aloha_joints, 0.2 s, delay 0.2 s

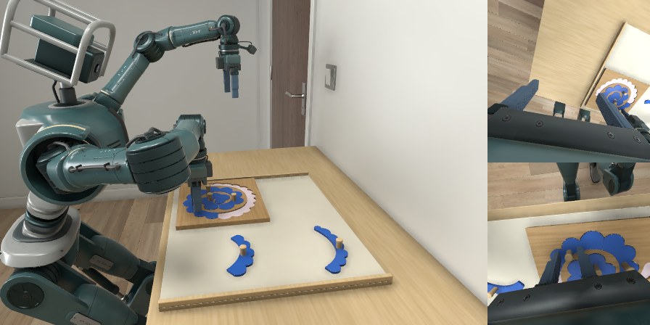R joints 111 51 -102 131 -77 88 77, 325 -178 39, -2 -4 -100, -2 100 -4, 31. L joints 141 17 -127 63 -41 99 -146, 502 154 274, 0 0 -100, 0 -100 0, 110. Torso joints 262. Base. Camera 255 -982 460, 23 91 -36, 97 -25 -3
[2.452, 0.304, -2.216, 1.108, -0.714, 1.722, -2.552, 1.00, 1.937, 0.894, -1.779, 2.287, -1.336, 1.527, 1.345, 0.29, 0.262, 0.000, 0.000, 0.000]

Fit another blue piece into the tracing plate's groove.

[2.452, 0.303, -2.216, 1.108, -0.713, 1.723, -2.552, 1.00, 1.994, 0.970, -1.728, 2.242, -1.261, 1.619, 1.239, 0.29, 0.262, 0.000, 0.000, 0.000]
